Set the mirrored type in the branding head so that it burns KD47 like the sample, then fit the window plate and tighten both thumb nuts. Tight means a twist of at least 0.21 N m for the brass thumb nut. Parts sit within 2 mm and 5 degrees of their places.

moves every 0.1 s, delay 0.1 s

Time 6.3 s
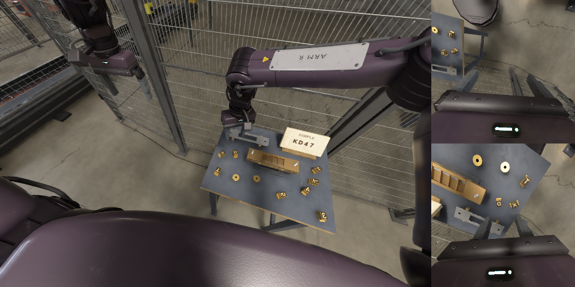C555 R520619339500600500404500472046e575521292 L435574348500600500402500519110e404499278

R478551498500483501500
R486543499500488501500
R492536499501493500500
R497523499501497500500
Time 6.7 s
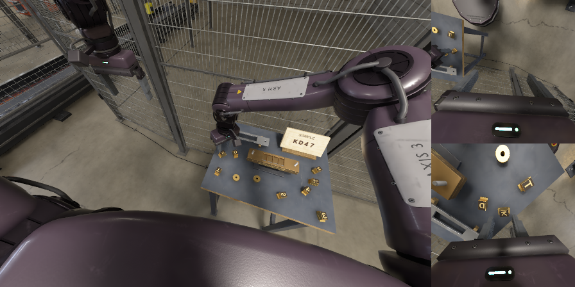C555 R511641339500600499413499450040e564533297 L435574348500600500402500519110e405499278

R500512499
R501504499
hold
hold
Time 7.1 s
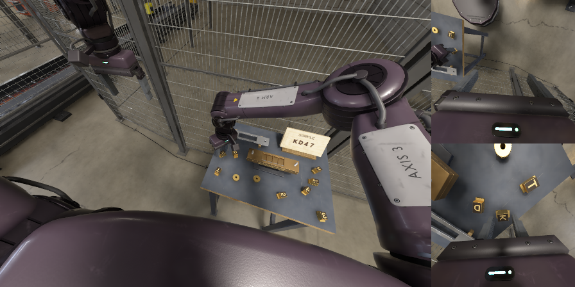C555 R511646339500600500414500449040e562538298 L435574347500600500402500519110e405499278

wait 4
R501498497
hold
hold
hold
